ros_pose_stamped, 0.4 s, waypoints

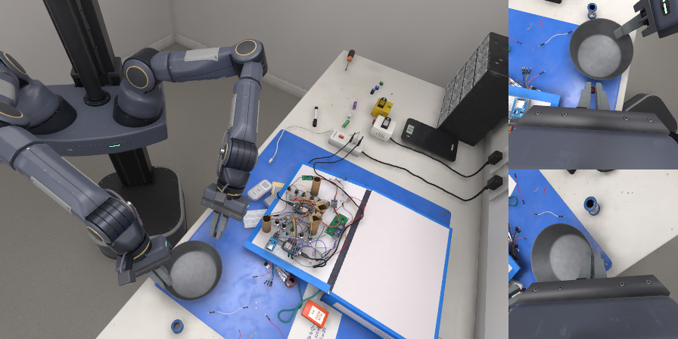R 662 207 33, 35 33 -87, 17 -94 -28, 4. L 578 345 76, 42 -32 -85, -60 -80 0, 8. Camera 889 298 749, -58 23 -78, 23 97 11
right_pose: {position: {x: 0.6622, y: 0.2070, z: 0.0327}, orientation: {x: -0.966, y: -0.058, z: -0.193, w: 0.159}}
right_gripper: {position: 0.0037}
left_pose: {position: {x: 0.5777, y: 0.3451, z: 0.0758}, orientation: {x: 0.912, y: -0.303, z: 0.261, w: 0.088}}
left_gripper: {position: 0.0080}

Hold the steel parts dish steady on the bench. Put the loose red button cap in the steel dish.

right_pose: {position: {x: 0.6626, y: 0.2061, z: 0.0308}, orientation: {x: -0.967, y: -0.057, z: -0.193, w: 0.157}}
right_gripper: {position: 0.0000}
left_pose: {position: {x: 0.6172, y: 0.2888, z: 0.0570}, orientation: {x: 0.868, y: -0.415, z: 0.244, w: 0.118}}
left_gripper: {position: 0.0004}
